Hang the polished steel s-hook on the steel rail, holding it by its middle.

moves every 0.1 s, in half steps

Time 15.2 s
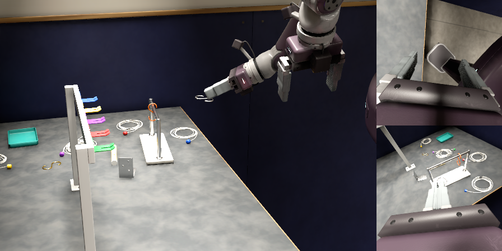C520 R515607605413548513514498599002e599522579 L563576507506590543597485518094e599469471

R499510511523484502500
R497514515528480502500
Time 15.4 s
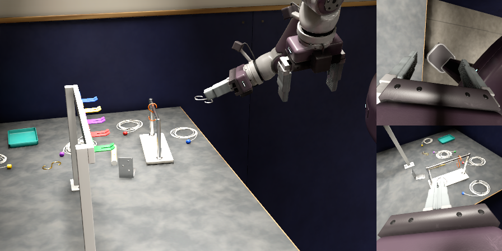C520 R515608606412547512508490599002e599524580 L563576507506590543597485518094e599469471

R495514515531478502500
R492514512531478502500
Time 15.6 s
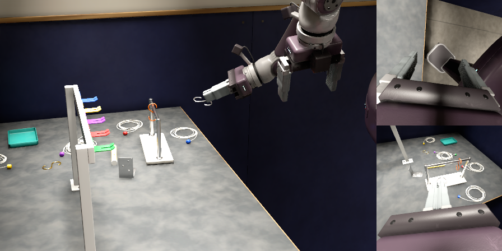C520 R514610608411545510500478598002e598527582 L563576507506590543597485519094e599469471

R491512511531480502500
R489514509532480504500
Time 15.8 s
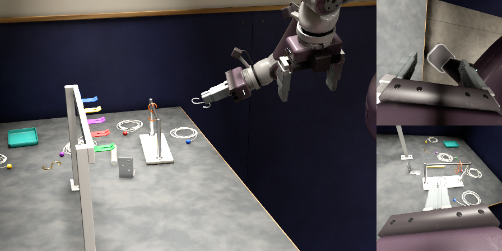C520 R513612610410543508492467594002e598530584 L563576507506590543597485519094e599469471

R489514509532480504500
R489514509531478502500
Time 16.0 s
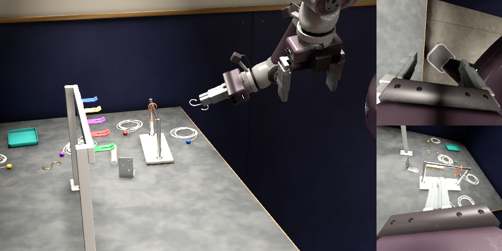C520 R511613611409541506486456588002e597534585 L563576507506590543597485519094e599469471

R489516509531478502500
R489514509531480502500
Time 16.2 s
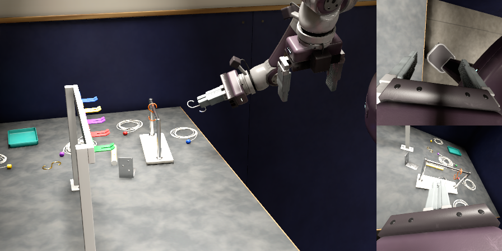C520 R509615612408540503479446581002e596537587 L563576507506590543597485519094e599469471

R489514509532480504500
R489514509534480502500
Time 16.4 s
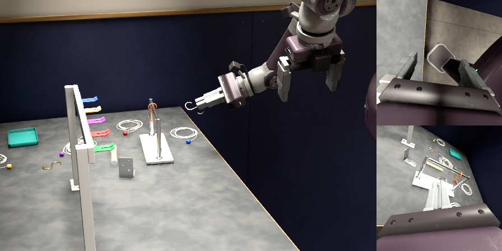C520 R508617613408539500473436572002e595540589 L563576507506590543597485519094e599469471

R491516508533480501500
R489514509531478502500
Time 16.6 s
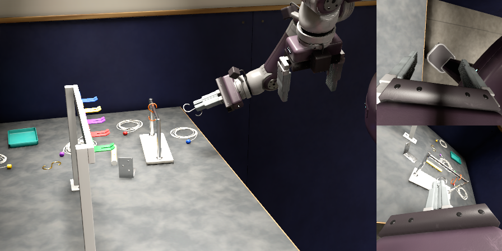C520 R507619614408539498468427561002e595543590 L563576507506590543597485519094e599469471

R489516509531478502500
R491516511531480502500
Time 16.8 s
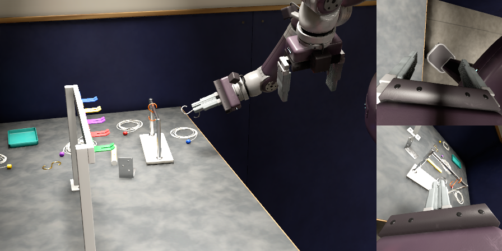C520 R505621616408538494464421549002e594547592 L563576507506590543597485519094e599469471

R491514508531480502500
R491514508531480502500
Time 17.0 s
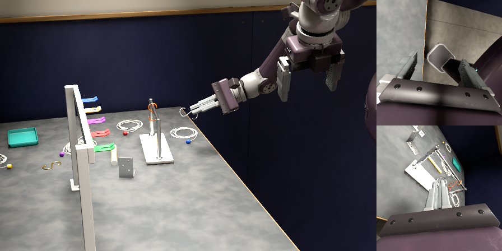C520 R504623617408538492461415537002e593550593 L563576507506590543597485519094e599469471

R488516508532480504500
R484516509534480502500
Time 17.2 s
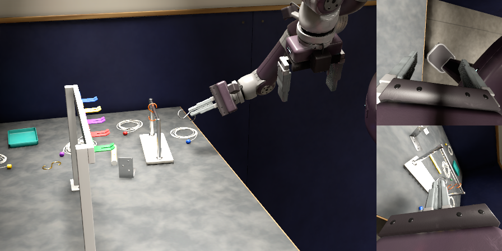C520 R502625618408538489460411523002e593553594 L563576507506590543597485519094e599469471

R474518509533480501500e479528515
R466518506530480501500 Le498500501
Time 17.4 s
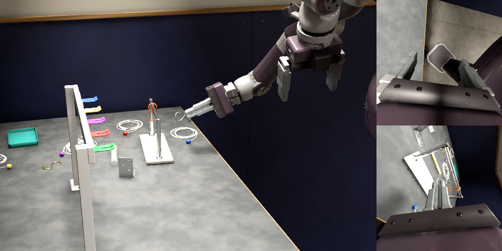C520 R499627619409539487459409509002e590556596 L563576507506590543597485518094e600469470

R462514501524484500500
R465508499517490501500
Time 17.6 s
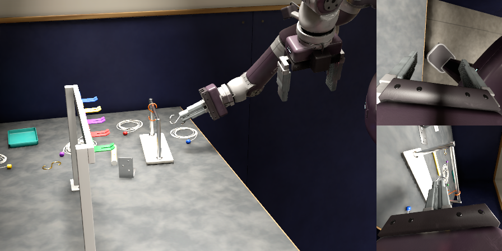C520 R495629620410541484459409497002e588560597 L563576508506590543597485519094e599469471

R479504497508496501500
hold
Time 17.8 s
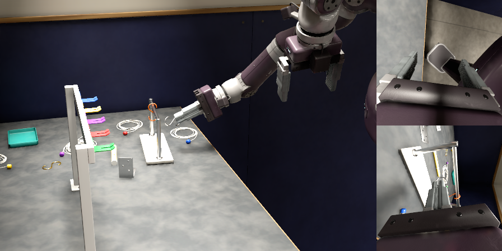C520 R492630619410541484460409493002e587562597 L563576508506590543597485519094e599469471

hold
hold
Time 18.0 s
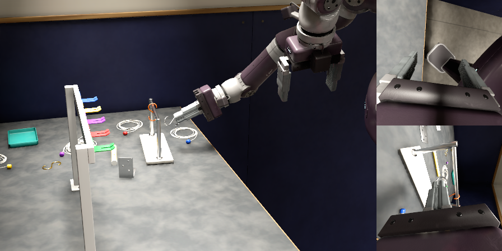C520 R492630619410541484460409493002e587562597 L563576507506590543597485518094e599469470

R487496503
R471494506
